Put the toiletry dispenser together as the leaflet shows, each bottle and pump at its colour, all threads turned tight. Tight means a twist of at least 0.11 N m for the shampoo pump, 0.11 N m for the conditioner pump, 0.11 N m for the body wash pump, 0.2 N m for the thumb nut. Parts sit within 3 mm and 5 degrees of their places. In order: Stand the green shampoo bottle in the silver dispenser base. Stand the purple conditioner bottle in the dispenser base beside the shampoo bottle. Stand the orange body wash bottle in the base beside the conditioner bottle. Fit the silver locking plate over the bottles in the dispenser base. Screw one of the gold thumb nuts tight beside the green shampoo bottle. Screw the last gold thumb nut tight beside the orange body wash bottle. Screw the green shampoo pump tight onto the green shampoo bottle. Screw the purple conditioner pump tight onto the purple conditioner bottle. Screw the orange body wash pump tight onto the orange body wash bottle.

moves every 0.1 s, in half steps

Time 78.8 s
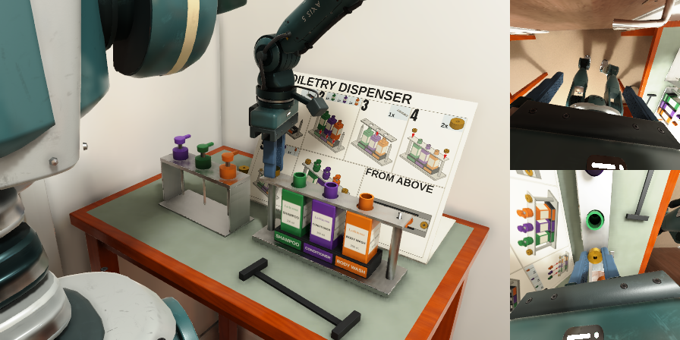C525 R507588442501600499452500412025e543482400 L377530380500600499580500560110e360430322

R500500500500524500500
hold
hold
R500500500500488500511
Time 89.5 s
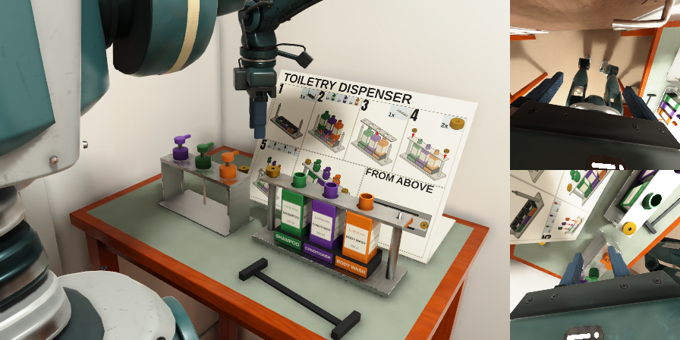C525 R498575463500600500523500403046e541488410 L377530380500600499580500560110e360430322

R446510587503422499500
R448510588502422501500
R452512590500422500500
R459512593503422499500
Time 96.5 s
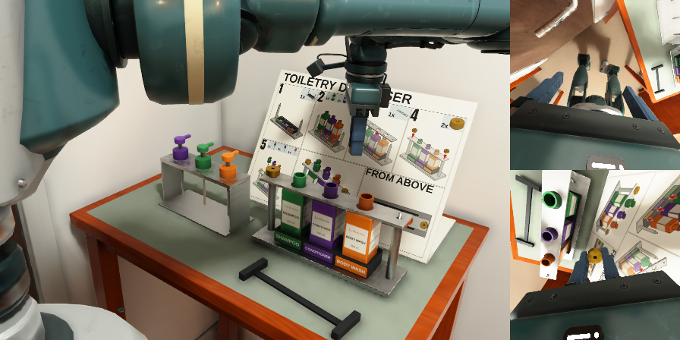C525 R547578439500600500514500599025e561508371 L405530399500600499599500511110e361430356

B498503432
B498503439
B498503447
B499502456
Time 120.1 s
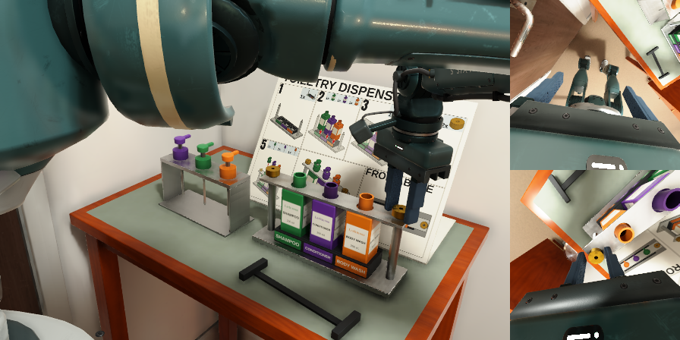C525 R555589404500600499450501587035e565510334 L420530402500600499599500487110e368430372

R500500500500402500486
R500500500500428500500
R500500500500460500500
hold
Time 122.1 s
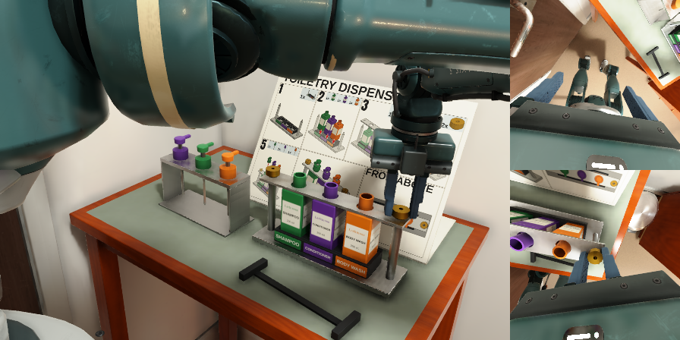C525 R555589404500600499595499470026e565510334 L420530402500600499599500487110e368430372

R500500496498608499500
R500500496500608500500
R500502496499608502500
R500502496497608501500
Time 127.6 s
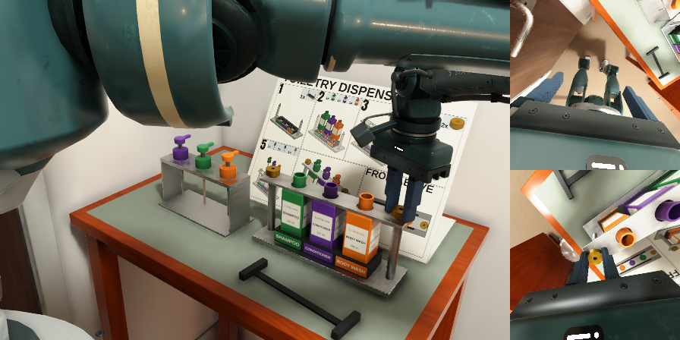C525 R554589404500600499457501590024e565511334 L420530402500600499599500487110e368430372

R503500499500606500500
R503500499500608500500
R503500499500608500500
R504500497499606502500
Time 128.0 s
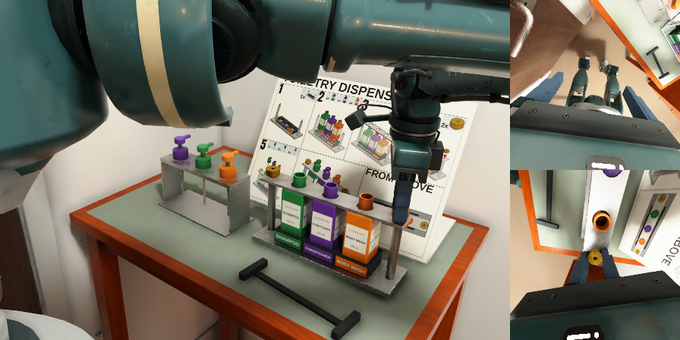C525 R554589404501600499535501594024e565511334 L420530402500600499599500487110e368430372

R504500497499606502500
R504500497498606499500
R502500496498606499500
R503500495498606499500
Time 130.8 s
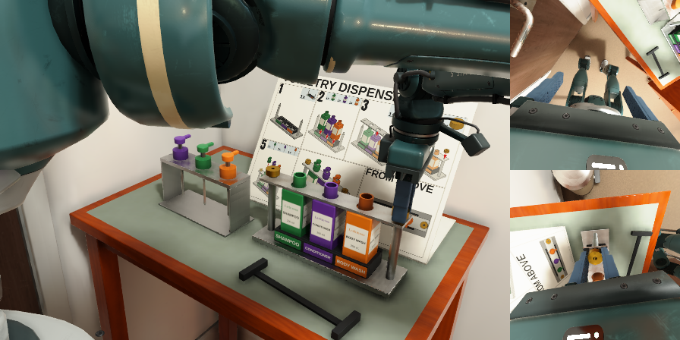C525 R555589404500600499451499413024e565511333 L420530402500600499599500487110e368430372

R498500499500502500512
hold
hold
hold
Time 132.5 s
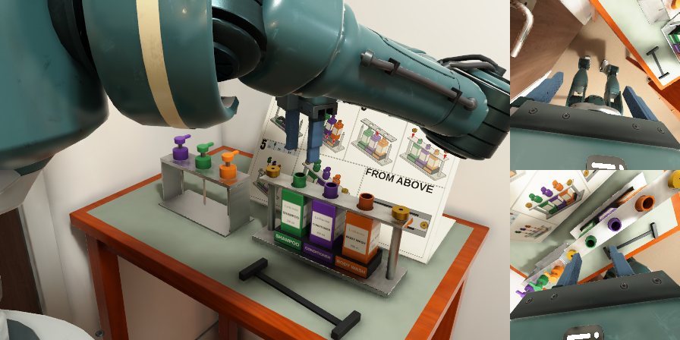C525 R516575432500600500553499416052e553533366 L420530402499600499599500487110e368430372

R409498563500436500500
R408498562502436501500
R410496561502434501500
R409496563502434501500
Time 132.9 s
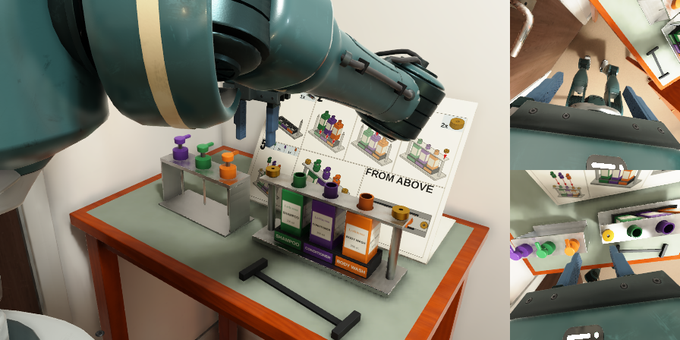C525 R496574446500600500587500451052e540535384 L420530402499600499599500487110e368430372

R409498563502438501500
R409502563502446501500
R413506560500456500500
R431514546500474500500
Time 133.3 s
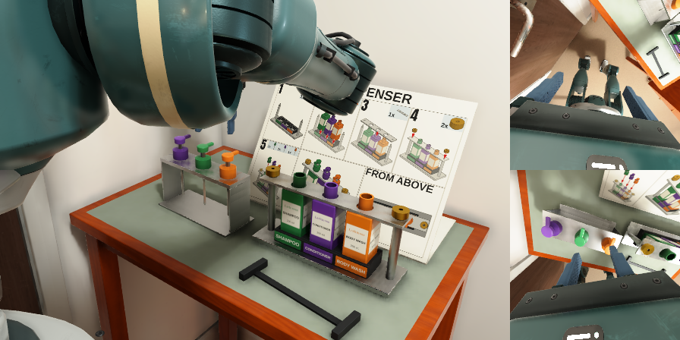C525 R477575459500600499599500486052e523532399 L420530402499600499599500487110e368430372

R451518532
R476514517
hold
hold
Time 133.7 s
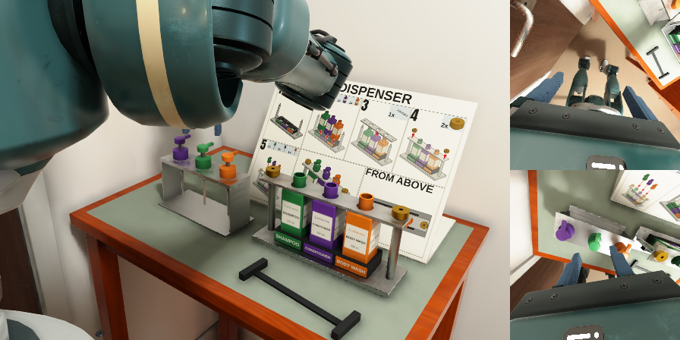C525 R472577462500600499599500488052e516532403 L420530402500600499599500487110e368430372

hold
hold
R501522503
R501546503
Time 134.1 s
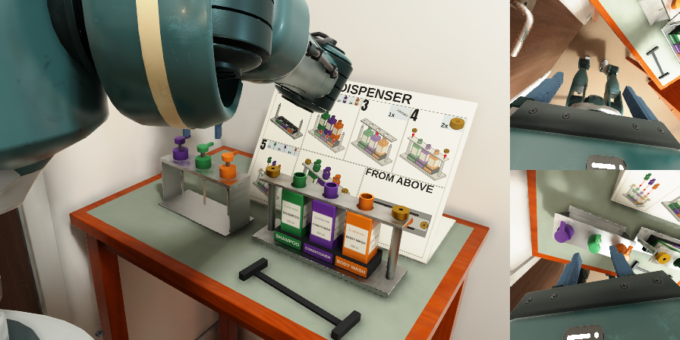C525 R473580462500600499599500488052e516533402 L420530402500600499599500487110e368430372

R499558502500498500500
R501558503
R501550503
R499538502
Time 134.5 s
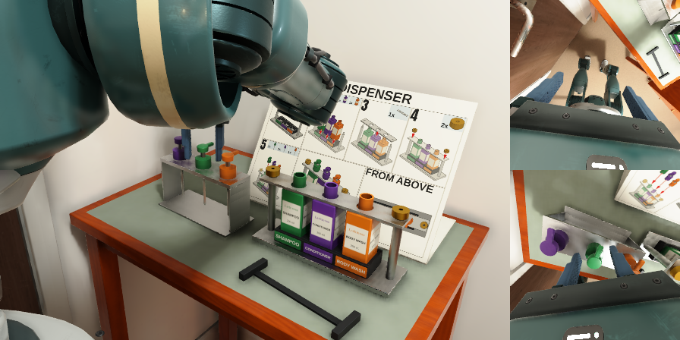C525 R473592463500600499599500489052e515537401 L420530402500600499599500487110e368430372

R499520502
hold
hold
hold
R500500500500500500475
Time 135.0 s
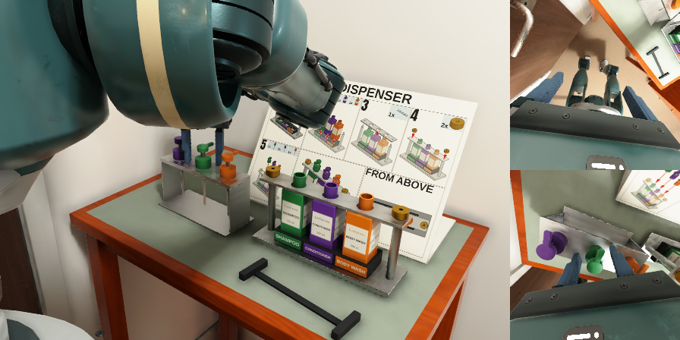C525 R472594463500600500599500488052e514538401 L420530402500600499599500487110e368430372

hold
hold
hold
hold
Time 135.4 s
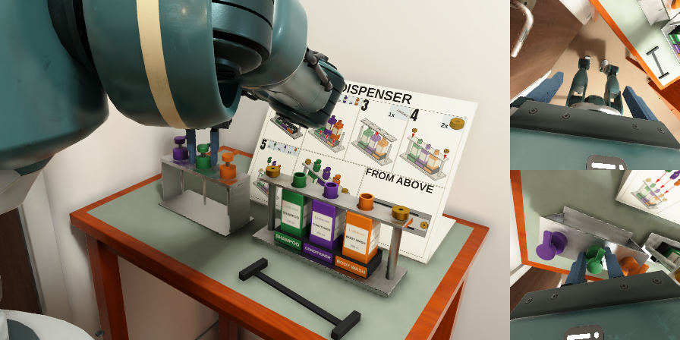C525 R472594463500600500599500488032e514538401 L420530402500600499599500487110e368430372

hold
hold
R500498500500500500493
R500498500500500500504
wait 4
R501460498
R501418498
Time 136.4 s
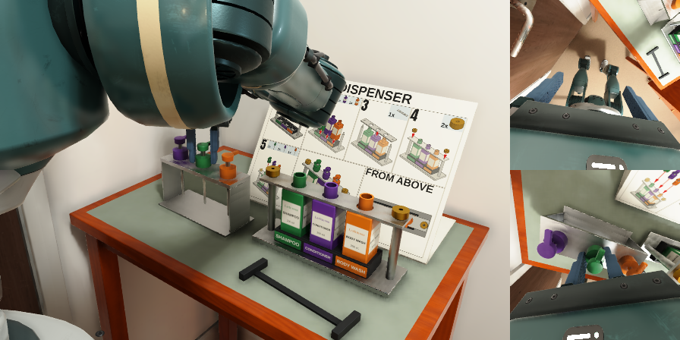C525 R472590463500600500599500489032e515537401 L420530402500600499599500487110e368430372

R502396501
R501398498500496500500
R501412498500476500500
R501432498500454500500
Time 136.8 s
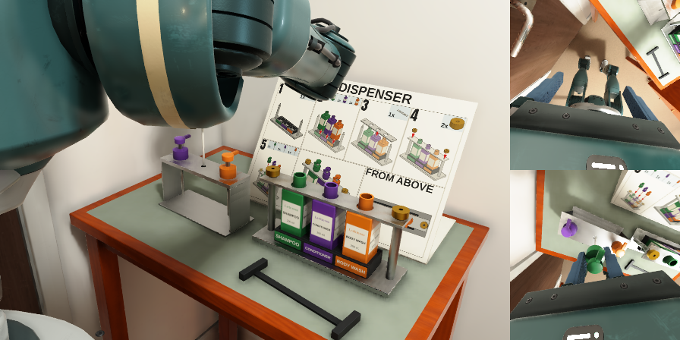C525 R473569463500600500600500496032e517528404 L420530402500600499599500487110e368430372

R503444499500438500500e508456511
R506450496500432500500e515456505
R511454492500430500500e521452502
R514456489501430498500e522452500
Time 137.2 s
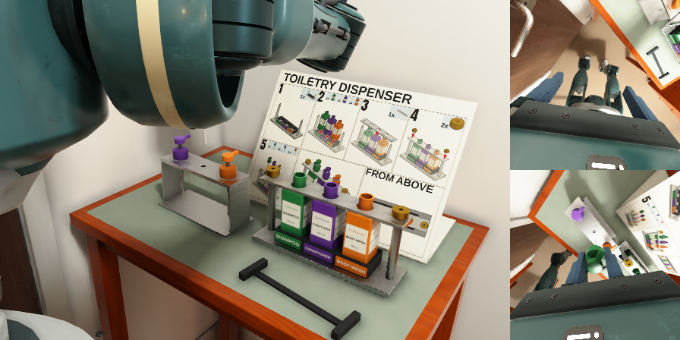C525 R474558462500600500590500544032e520518405 L420530402500600499599500487110e368430372

R522460486501430498500e529462492
R529470481500428500500e536464486
R536482477500428500500e541476480
R539490475500430500500e544486475
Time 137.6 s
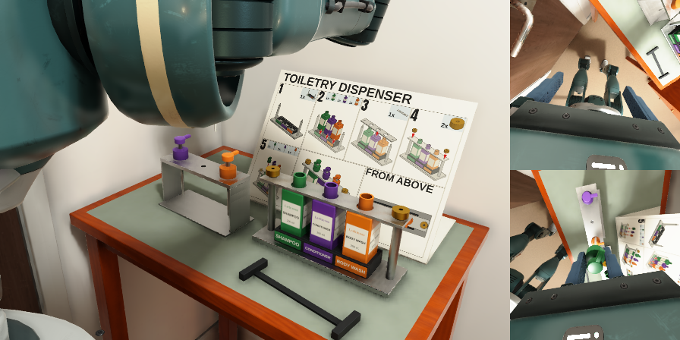C525 R480551458500600500555500584032e528510402 L420530402500600499599500487110e368430372

R540498473500430500500e542494474
R540500473500430500500e541500471
R540504473500430500500e536506473
R540506473501428498500
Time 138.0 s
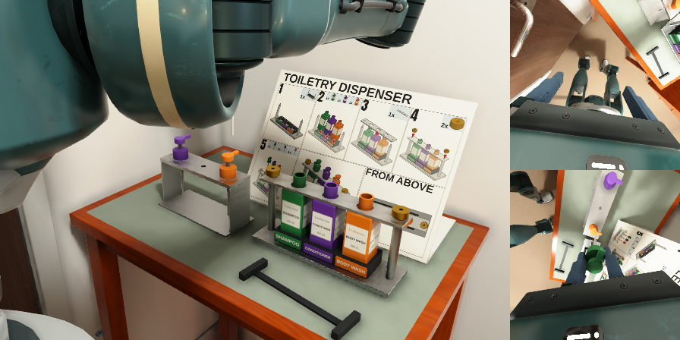C525 R489551452499600500505500600032e537510396 L420530402500600499599500487110e368430372

R542506474501428498500
R542506474500428500500
R540504473500428500500
R540504473501430498500
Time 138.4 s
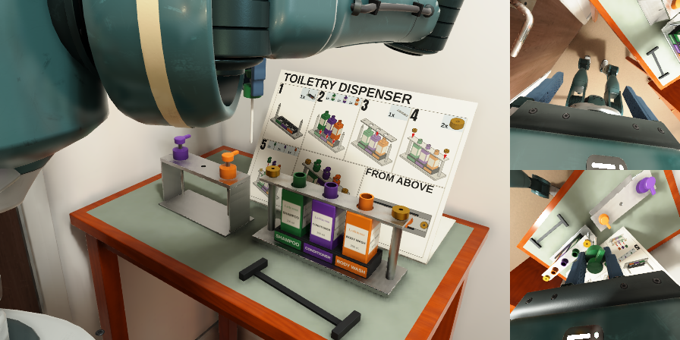C525 R498552446499600500453500588032e545511389 L420530402500600499599500487110e368430372

R542504474501430498500
R542506474500428500500
R540506473500428500500
R539506475499430497500
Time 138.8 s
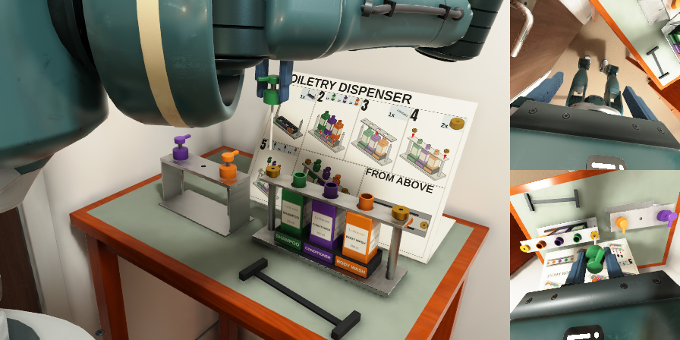C525 R507553440499600500414499552032e551511380 L420530402500600499599500487110e368430372

R542508474499430497500
R542512474500434500500
R540520473500460500500
R536526476500486500500
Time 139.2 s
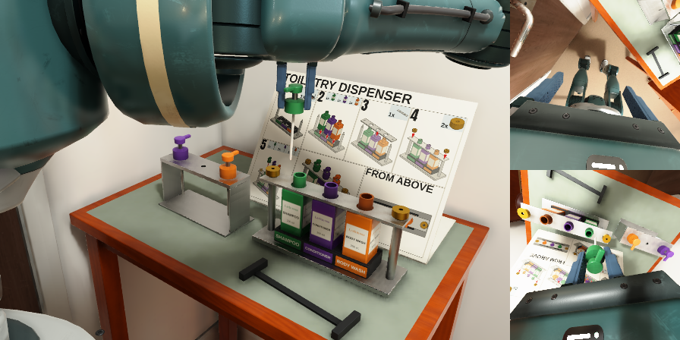C525 R515556434500600500401500511032e556511372 L420530402500600499599500487110e368430372

R522518486
R506506496
hold
hold
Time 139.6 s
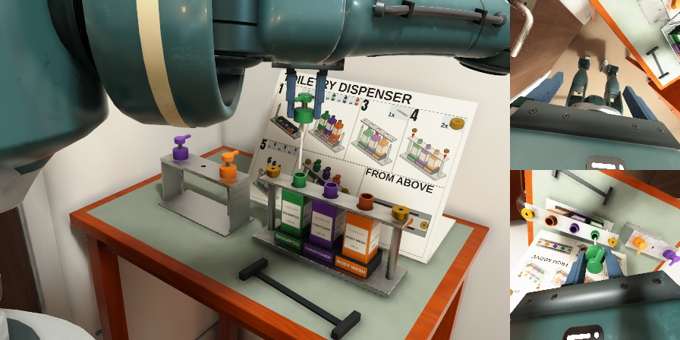C525 R518558432500600500401500510032e558512369 L420530402500600499599500487110e368429372

hold
hold
hold
R500532500499496497500
R501566503497494496500
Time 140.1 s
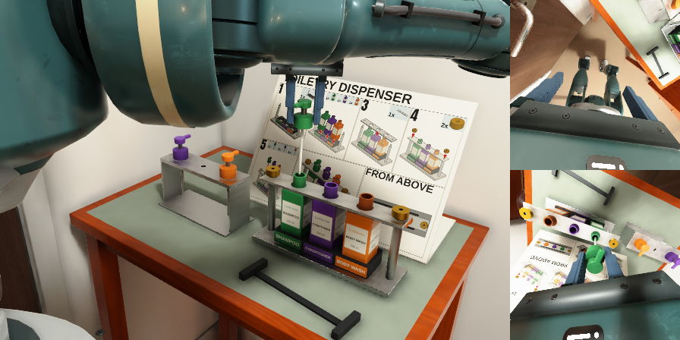C525 R518563432501600499400501508032e558512369 L420530402500600499599500487110e368429372

R501582503
R500580500500498500500
R500572500
R500556500
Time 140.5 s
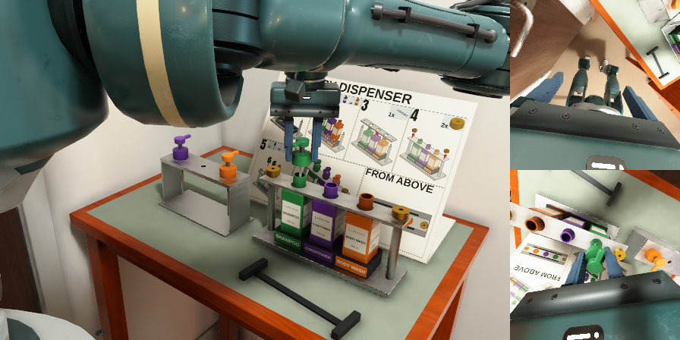C525 R518579432501600498400501507032e557518369 L420530402500600499599500487110e368429372

R500530500
R500510500
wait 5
R500500500
R499504502
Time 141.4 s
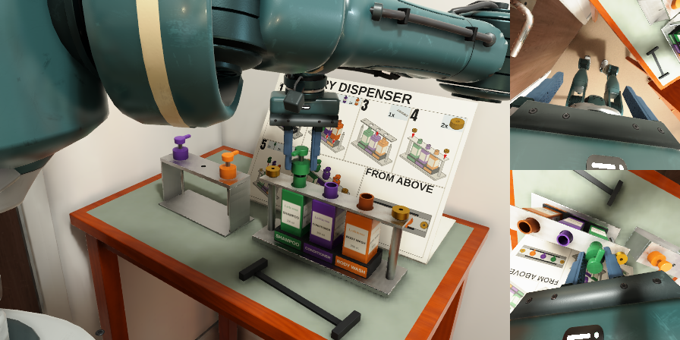C525 R518582432501600499400501507032e556519369 L420530402500600499599500487110e368429372

R499508502
R499510502
R500510500
R500512500
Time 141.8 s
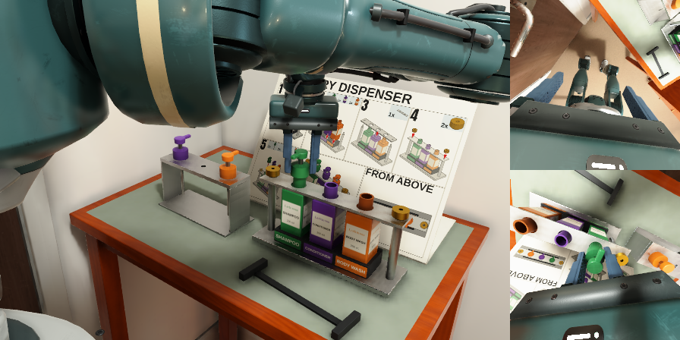C525 R518584432501600498400501507032e556520369 L420530402500600499599500487110e368429372

R500512500
R500512500
R500510500
R500500500
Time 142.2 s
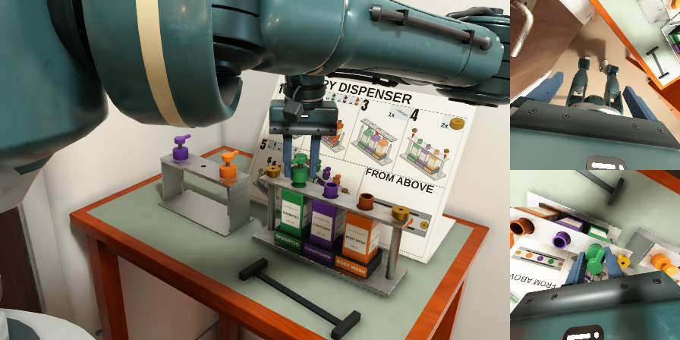C525 R518586432501600499400501507032e556521370 L420530402500600499599500487110e368429372

hold
hold
hold
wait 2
R500500500500546500500
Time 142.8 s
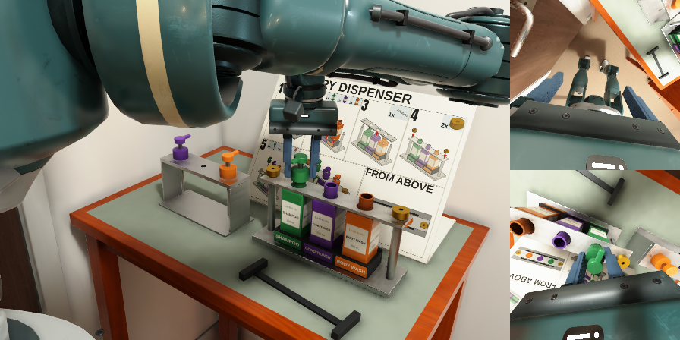C525 R518586432501600499400501507032e556521369 L420530402500600499599500487110e368429372

R500500500500592500500
R500500500500608500500
R500500500500610500500
R499500502501610498500
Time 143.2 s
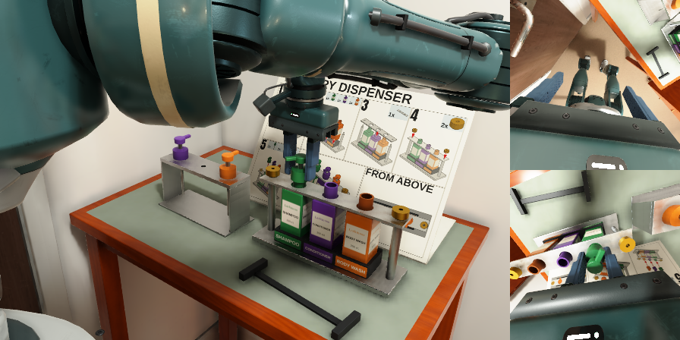C525 R518586432501600498431502573032e556522369 L420530402500600499599500487110e368429372

R499500502499610497500
R500500500501610498500
R500500500501612498500
R502500501501612498500
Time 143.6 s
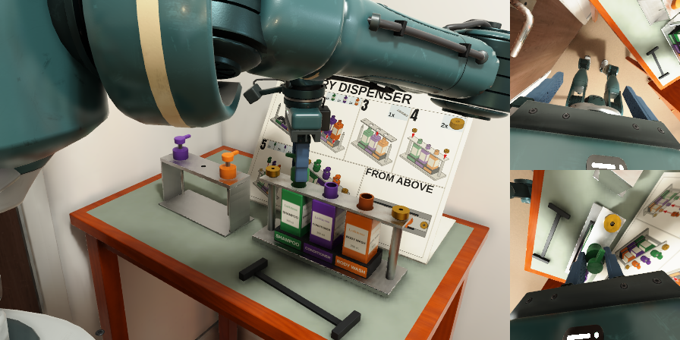C525 R518586433501600498507502600032e555524369 L420530402500600499599500487110e368429372

R502500501500610500500
R502500501501610498500
R500500500501610498500
R500500500501612498500e500502500
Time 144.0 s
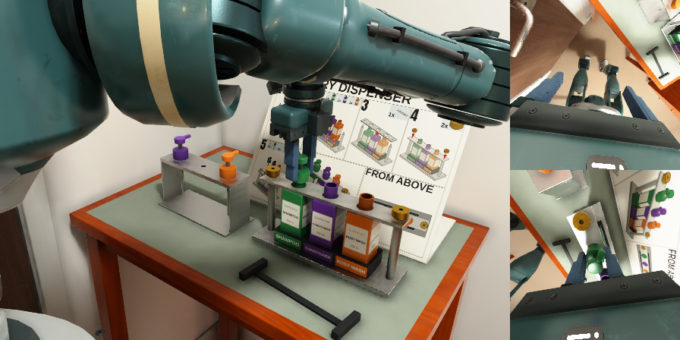C525 R518586433501600498578500562032e555526369 L420530402500600499599500487110e368429372

R502500501501612498500
R502500501501610498500
R502500501501610498500
R502500501502610496500
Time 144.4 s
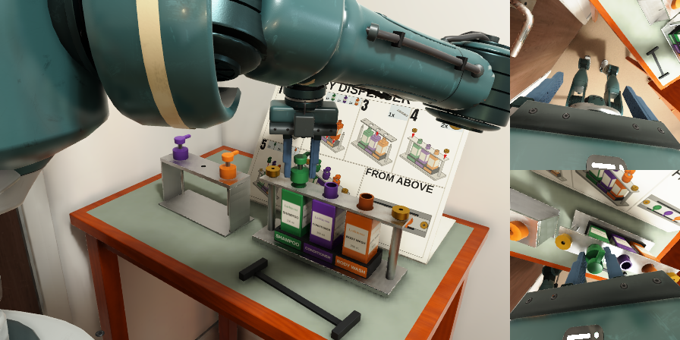C525 R518586433501600498599499484032e554527369 L420530402500600499599500487110e368430372

R503500499502610496500
R503500499501610498500
R501500498501612498500
R501500498499612497500
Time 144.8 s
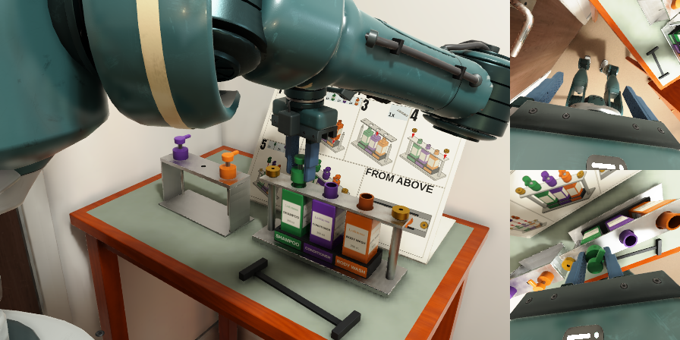C525 R518586433501600499555498416032e554530368 L420530402500600499599500487110e368430372

R501500498498610499500
R501500498500610500500
R501500498501610498500
R501500498499610497500e497504501
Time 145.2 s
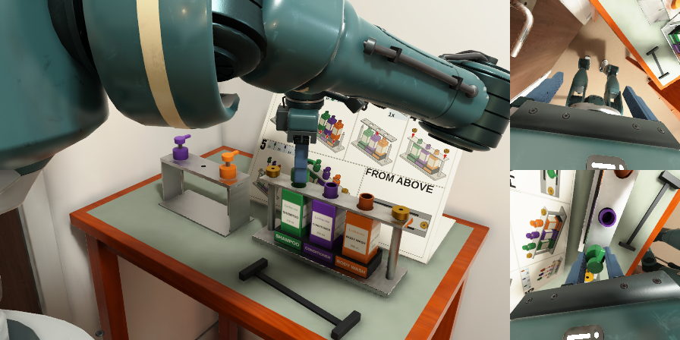C525 R518586433501600499476499403032e553532367 L420530402500600499599500487110e368430372

R498500499498604499500
R500500500500566500500
R500500500
hold
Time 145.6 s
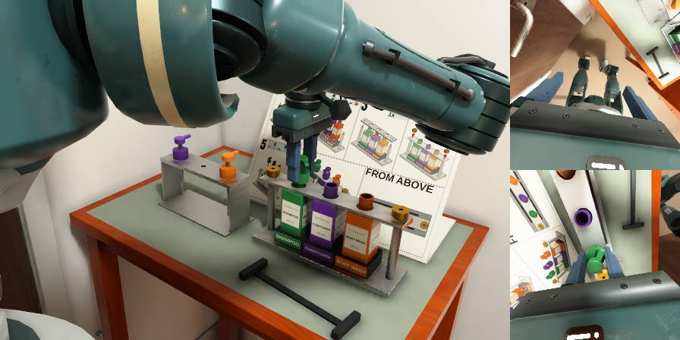C525 R518586432502600498432499426032e553533367 L420530402500600499599500487110e368430372

R500500500500500500500
R500500500500500500533
hold
hold
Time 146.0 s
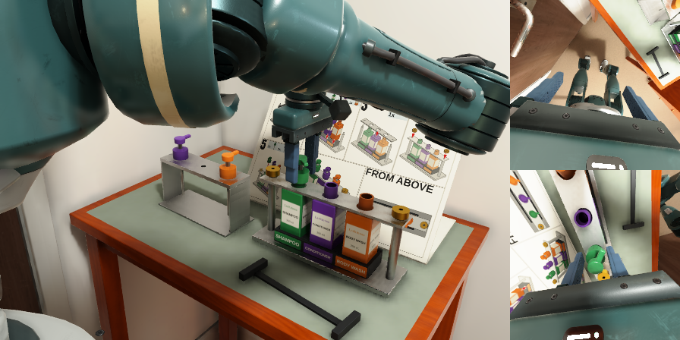C525 R518586432502600498432499426046e553533367 L420530402500600499599500487110e368430372

hold
hold
hold
R500500500500494500500
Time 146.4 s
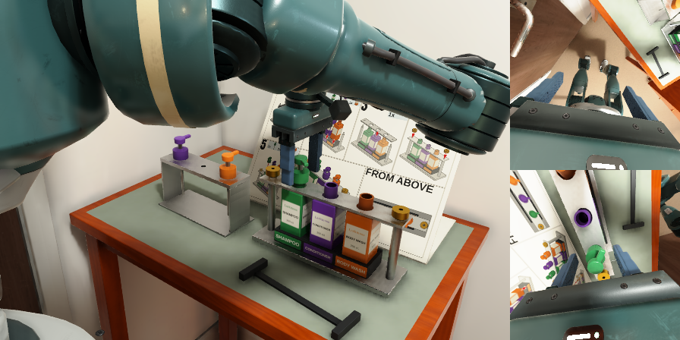C525 R518586432502600498433500426065e553533367 L420530402500600499599500487110e368430372

R500500500500460500500
R499498502499424502500
R499496502499406502500
R500496500500402500500
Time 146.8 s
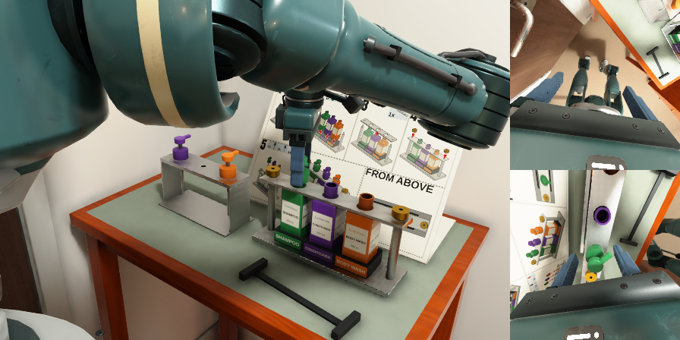C525 R518586433501600498483498402065e553532368 L420530402500600499599500487110e368430372

R500498500500402500500
R500500500499404502500
R500500500499402502500
R500500500500402500500
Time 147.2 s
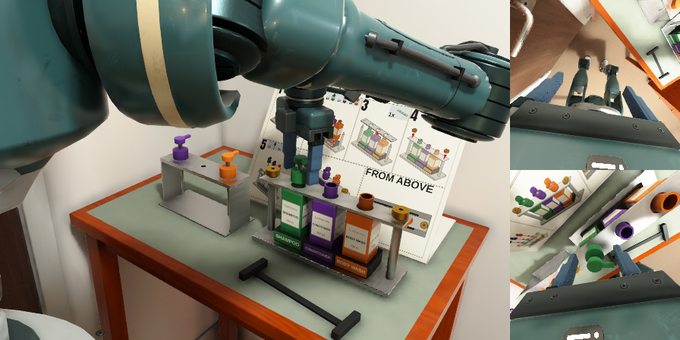C525 R518586433501600498553498415065e554530368 L420530402500600499599500487110e368430372

R500500500500402500500
R499500502499404502500
R499502502499402502500
R500502500500402500500
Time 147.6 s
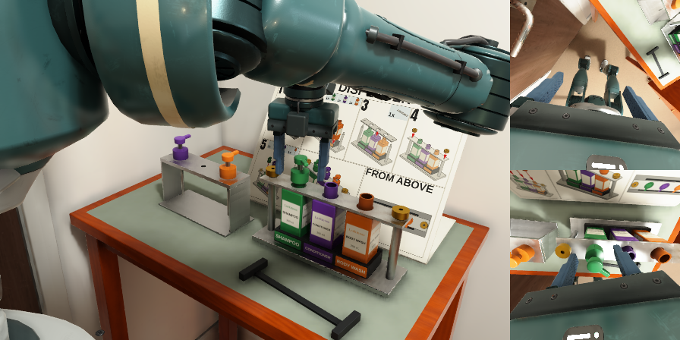C525 R518586433501600498596498472065e554528369 L420530402500600499599500487110e368430372

R500502500500404500500
R498502499499408502500
R498502499499442502500
R500502500500480500500
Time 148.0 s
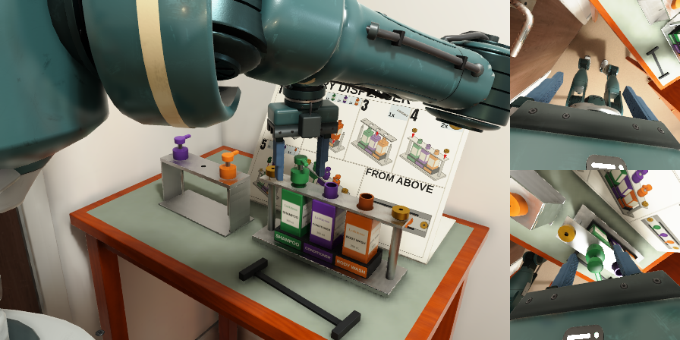C525 R518586433501600498597499525065e554527369 L420530402500600499599500487110e368430372

hold
R500500500500500500462
hold
hold
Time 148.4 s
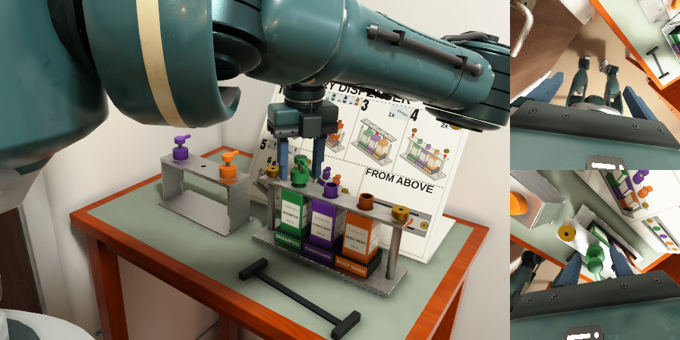C525 R518586433501600498597499525047e554527369 L420530402500600499599500487110e368430372

hold
hold
hold
R500500500500508500500
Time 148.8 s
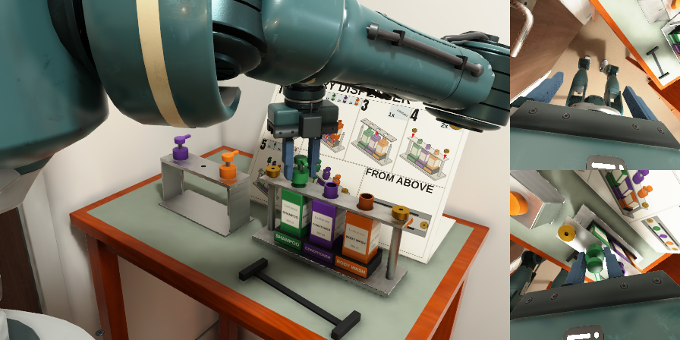C525 R518586433501600498597499524032e554527369 L420530402500600499599500487110e368430372

R500500500500542500493
R502500501501578498504
R502500501501596498500e501500498
R502500501501600498500
